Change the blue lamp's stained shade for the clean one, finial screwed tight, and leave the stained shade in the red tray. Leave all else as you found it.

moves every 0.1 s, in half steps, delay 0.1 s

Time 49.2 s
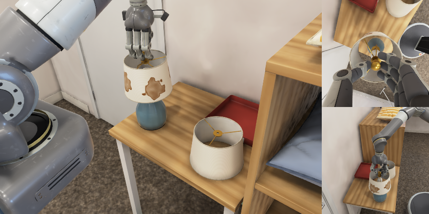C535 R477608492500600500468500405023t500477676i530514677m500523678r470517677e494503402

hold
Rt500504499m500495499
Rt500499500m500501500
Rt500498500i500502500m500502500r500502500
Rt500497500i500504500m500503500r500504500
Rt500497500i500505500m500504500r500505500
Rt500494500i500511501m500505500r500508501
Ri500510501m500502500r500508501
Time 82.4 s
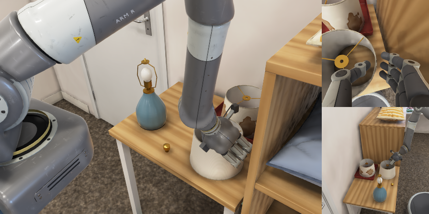C535 R547663413546585526556495417026t500475676i530523678m500524678r470523678e514508371

Rt500504500
Rt500504500i500495500m500496500r500495500
Rt500504500i500495500m500496500r500495500
Rt500504500i500495500m500496500r500495500
Rt500504500i500495500m500496500r500495500
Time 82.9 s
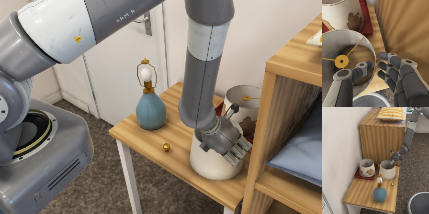C535 R547663413546585526556495417016t500479676i530517678m500518678r470517678e514508371

Rt500504500i500495500m500496500r500495500
Rt500504500i500495500m500496500r500495500
Rt500504500i500495500m500496500r500495500
Rt500504500i500495500m500495500r500495500
Rt500504500i500496500m500495500r500496500
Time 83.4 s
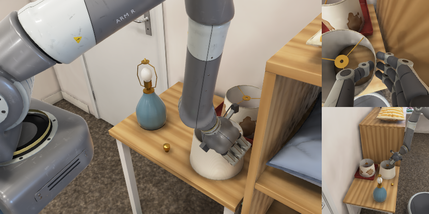C535 R547663413546585526556495417003t500485675i530509678m500512678r470509678e514508371

Rt500504500m500495500
Rt500503499i500498499m500498499r500498499
Rt500513494i500493497m500494497r500493497
Rt500522488i500489494m500489494r500488494
Rt500524487i500488494m500487494r500488494
R500496500i500488494m500487494r500487494
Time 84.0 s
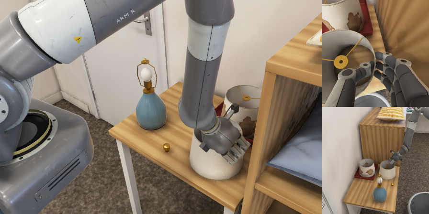C535 R547663413546585526556495417000t500489675i530506677m500509677r470506677e514508371

R497476503i500489495
R492452508500498500500
R480434526500494500500
R470424541500490500500
R463420551501486502500
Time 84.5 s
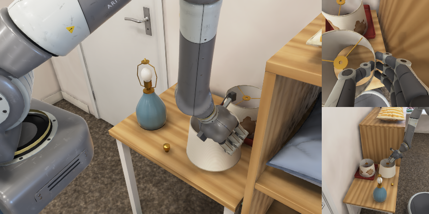C535 R544651417546585527559494419000t500489675i530505677m500509677r470506677e509500372

R460416554501486502500
R461414551500486500500
R465410550500486500500
R469406546500486500500
R473402540501486502500
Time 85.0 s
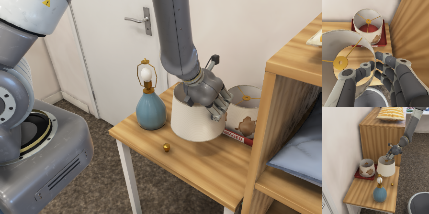C535 R533625432542585533570494429000t500489675i530505677m500509677r470506677e485475375

R480400535501484502500
R485398530500484500500
R489394526500486500500
R491394525501486502500
R491394525501486502500
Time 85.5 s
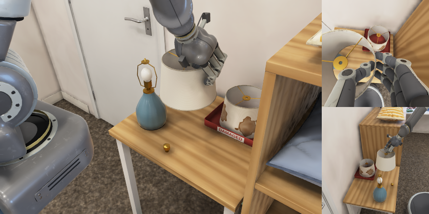C535 R529597440536585539579495439000t500489675i530505677m500509677r470506677e462460369

R488400529500484500500
R472418547500484500500
R454440565500484500500
R441466577500484500500
R435484582501486502500
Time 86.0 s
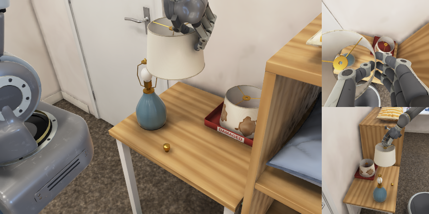C535 R519577455530585544587494452000t500489675i530505677m500509677r470506677e447456367

R430494582501486502500
R428500582500486500500
R428506582502488499500i500490496m500486494
R433516578503488501500
R449544559501490502500
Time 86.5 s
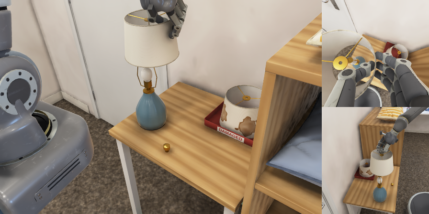C535 R499578477524585547593494463000t500489675i530505677m500509677r470506677e444458377

R468576537501492502500
R486596519
R497604503
R501598497
R501588497
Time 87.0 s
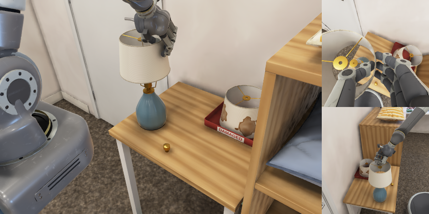C535 R495603483522585548594495466000t500489675i530505677m500509677r470506677e453468393

R500568496
R500548496
R501524497
hold
hold
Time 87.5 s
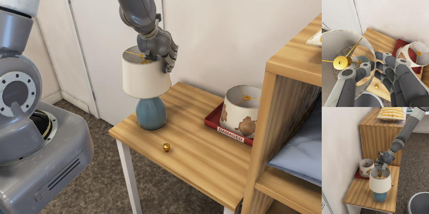C535 R495614482522585548594495466000t500489675i530505677m500509677r470506677e459473398

hold
R501502502499500498500
R502506506496500495500
R502510504
R501514502
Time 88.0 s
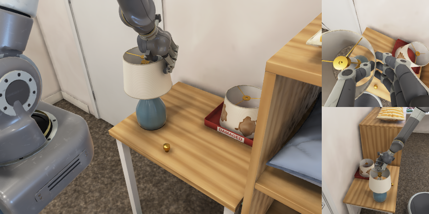C535 R495615483524585547594492466000t500489675i530505677m500509677r470506677e457474400

R502514499
R500514500
R500512500
R500510500
hold
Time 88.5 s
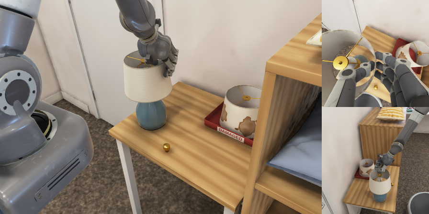C535 R496620483524585547594492466000t500489675i530505677m500509677r470506677e458477403

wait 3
R500500500t500518491i500493497m500489495r500490496
Rt500506497i500498499m500496498r500497498
Rt500499500i500501500m500501500r500501500
Rt500498500i500502500m500502500r500502500
Rt500497500i500503500m500503500r500503500
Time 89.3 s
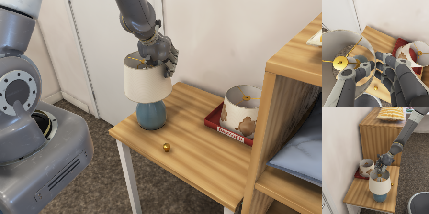C535 R496620483524585547594492466000t500487675i530507677m500511678r470508678e458477403

Rt500496500i500504500m500504500r500504500
Rt500487500i500515500m500512500r500514500
Rt500487500i500517500m500513500r500516500
hold
Rt500495501i500507501
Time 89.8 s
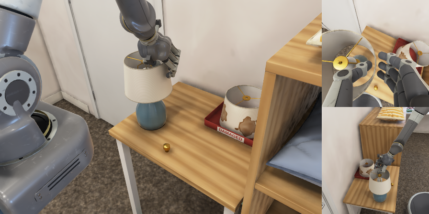C535 R496620483524585547594492466021t500477675i530519677m500521678r470520678e458477403

hold
Rm500501500
R500494500
R500466500
R500436496499498498500
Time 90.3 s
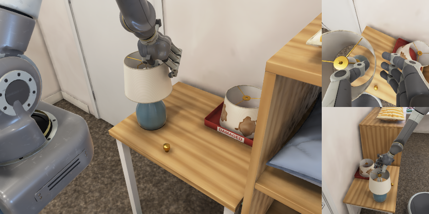C535 R496619483524585547594493466031t500472676i530526678m500526678r470526678e458476403

R497424473493488494500
R493432448485474491500
R493460422480466489500
R494488405477460486500
R492506410472448486500
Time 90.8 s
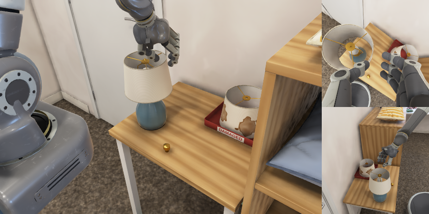C535 R494603470521588542598482487031t500472676i530526678m500526678r470526678e451465389

R491518423470440485500e526490465
R495534437470434485500
R497550447470432485500
R497568458471430488500
R497584467472430490500
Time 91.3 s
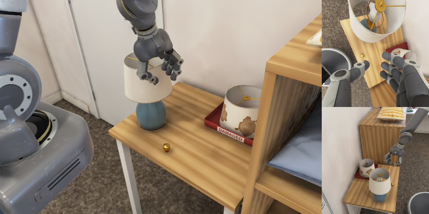C535 R492612451514595528582473550031t500472676i530526678m500526678r470526678e457463382

R500596474475436493500
R498604479479442496500
R498606486482448499500
R499606492485456500500
R500606496487462501500
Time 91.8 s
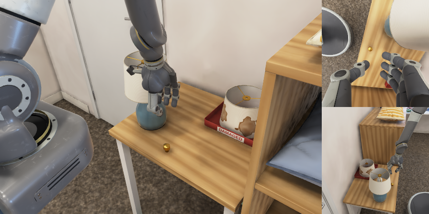C535 R492642445506599512536487592031t500472676i530526678m500526678r470526678e475483400

R499604498487466501500
R500598500488474503500
R501590502489482505500
R501574502491490504500
R500554500493498503500
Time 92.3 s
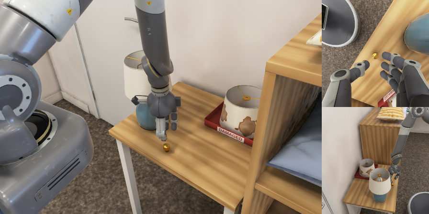C535 R492667445501600502515498599031t500472676i530526678m500526678r470526678e483502411

R500526500
hold
R500500500
R499500498
R500502500t500496500i500504500m500504501r500504501
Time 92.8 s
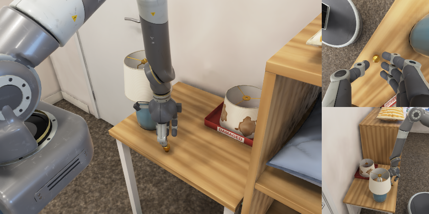C535 R492672444500600500515500599031t500472676i530526678m500526678r470526678e486509414

R503516501
R505534502m500504500r500504500
R503542501i500502500
R501540502
R500536500
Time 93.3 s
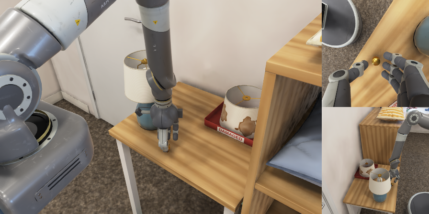C535 R492679445500600500515500599039t500468676i530530678m500530678r470530678e486515416

R500532500
R500518500
R500504500
hold
hold
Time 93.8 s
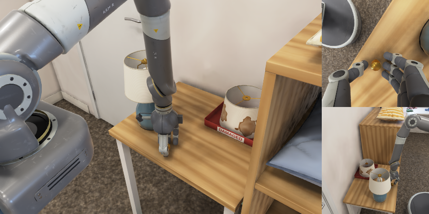C535 R492685445500600500515500599040t500468676i530531678m500531678r470530678e486520418

Rt500505500i500495500m500496500r500496500
Rt500506500i500494500m500489500r500490500
Rt500506500m500490500
Rt500506500i500494500m500495500r500495500
Rt500502500i500498500m500499500r500501500
Rt500507497i500497498m500496498r500498499
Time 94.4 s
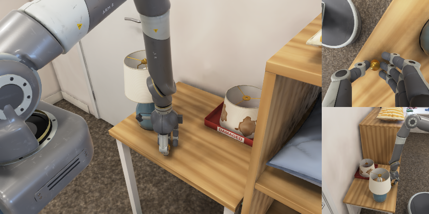C535 R492685445500600500515500599025t500474676i530524678m500522678r470522678e486520418

Rt500513495i500495498m500492497r500494498
Rt500517493i500493497m500490496r500492497
R500500500i500494498m500488496r500493498
Ri500495499m500484495r500495499
R500494500t500511496m500482495
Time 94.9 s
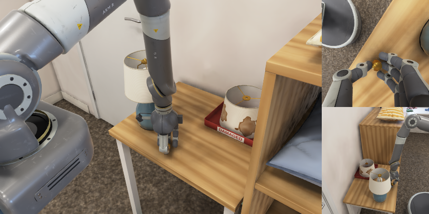C535 R492685445500600500515500599022t500480674i530517675m500526678r470515675e486520418

R500468500t500510497
R500438500500496500500t500509497
R500412500500484500500t500508498i500501501m500485496r500501501
R500398500500472500500t500507498m500487496
R500394500500456500500t500506499i500502501m500488497r500502501
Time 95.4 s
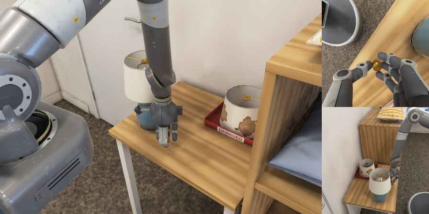C535 R492670445500600500507500600022t500480675i530515676m500525679r470513676e486505411

R500394500498444501500t500504499i500502501m500489497r500502501e515426428
R500394500498436501500t500503499i500503501r500503501e516432424
R500394500500432500500t500502500i500503501m500491498r500503501e510436422
R500394500500432500500t500501500i500503501r500503501
R499394503498432501500t500501500m500492498
